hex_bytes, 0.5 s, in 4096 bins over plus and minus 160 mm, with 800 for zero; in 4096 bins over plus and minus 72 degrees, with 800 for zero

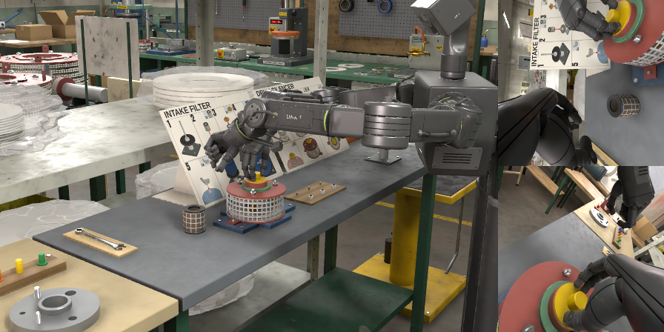R 24 492 1613, 0 100 0, -61 0 -79, 32, tips 12 17 105, 20 62 105, 5 62 105, -8 34 56, -18 33 50. L -83 432 1451, -55 82 -18, 32 0 -95, 11, tips 15 -23 90, 15 -56 92, 6 -37 62, -8 -34 56, -18 -33 50. Base. Camera 614, 0 28 96, 100 -1 0

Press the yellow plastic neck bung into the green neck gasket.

8B36985637D07747468CE7FF7E5800801823801801814801800800800800800800800800800800800800DDA800800800800800800800800800800800800800800800800800800
